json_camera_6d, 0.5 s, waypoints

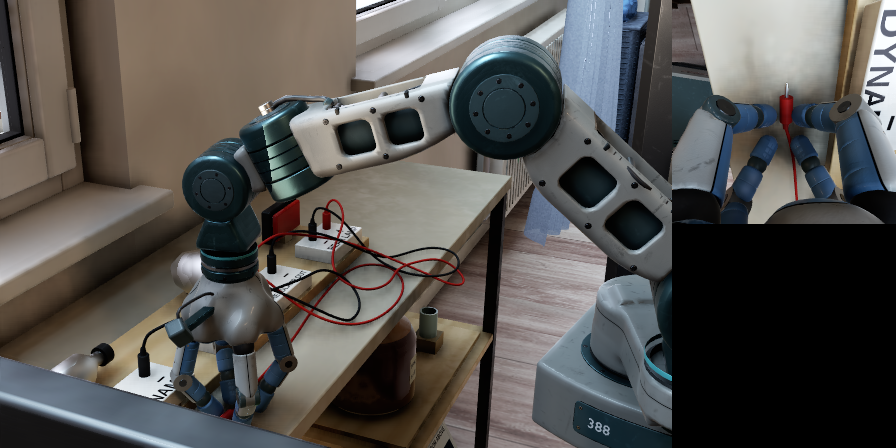R -110 197 1010, 0 93 37, -33 -35 87, 27, tips 0 -23 157, 24 0 157, 0 23 157, -23 0 157. Base. Camera 576, 0 -93 -37
{"arm": {"position": [-0.110, 0.197, 1.010], "rotation": [-0.943, 0.125, -0.309, -0.333, -0.353, 0.874], "gripper": 0.027, "thumb": [0.000, -0.023, 0.157], "index": [0.024, 0.000, 0.157], "middle": [0.000, 0.023, 0.157], "ring": [-0.023, 0.000, 0.157]}, "base": [0.000, 0.000, 0.000]}

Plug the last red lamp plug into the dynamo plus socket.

{"arm": {"position": [-0.112, 0.198, 1.012], "rotation": [-0.958, 0.108, -0.266, -0.287, -0.358, 0.888], "gripper": 0.030, "thumb": [0.000, -0.025, 0.157], "index": [0.024, 0.000, 0.157], "middle": [0.000, 0.024, 0.157], "ring": [-0.025, 0.000, 0.157]}, "base": [0.000, 0.000, 0.001]}
